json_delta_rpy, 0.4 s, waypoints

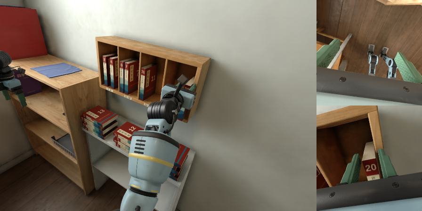R 692 -564 458, 98 -15 10, -15 -99 0, 36. L 505 249 222, 0 0 -100, 0 -100 0, 110. Base. Camera 128 -628 685, 82 25 -52, 36 -93 12

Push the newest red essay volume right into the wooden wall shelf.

{"right": {"position": {"x": -25.3, "y": 18.9, "z": -30.6}, "rotation": {"roll": 1.3, "pitch": 4.8, "yaw": 0.0}}, "left": {"position": {"x": -0.2, "y": 0.0, "z": 0.2}}, "base": {"forward": 0.0, "left": -0.1, "turn_left": 0.0}}
